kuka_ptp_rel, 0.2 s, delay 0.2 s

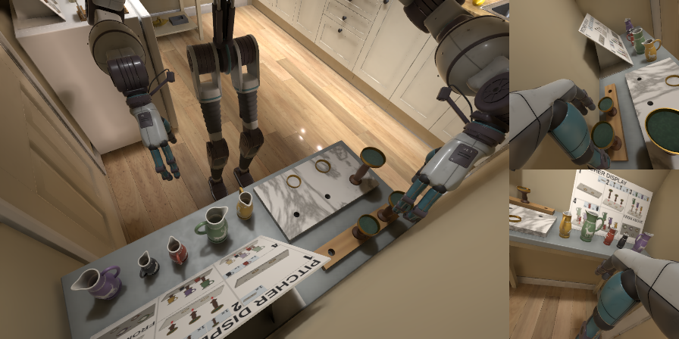R joints -36 17 16 139 22 -56 22, 300 -319 25, 10 20 -97, 97 -25 5, 119, tips 21 -14 152, 30 130 154, 6 130 155. L joints 62 41 -60 85 84 -61 -33, 734 157 152, 0 0 -100, -43 90 0, 93, tips 21 -1 153, 30 -114 155, 6 -114 154. Torso joints 569. Base. Camera 810 -337 640, -49 30 -82, 44 89 7

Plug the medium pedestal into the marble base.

R: PTP_REL {A1 -0.10, A2 -0.02, A3 0.03, A4 0.04, A5 0.02, A6 0.08, A7 -0.02}
L: PTP_REL {A1 -0.90, A2 -0.30, A3 -0.08, A4 -0.61, A5 -0.34, A6 0.84, A7 -0.69}
L: GRIP(72.4)
L: SET_thumb({thumb_x 0.1, thumb_y -6.5, thumb_z 0.0})
L: SET_index({index_x 0.0, index_y 6.7, index_z 0.0})
L: SET_middle({middle_x 0.0, middle_y 7.2, middle_z 0.0})
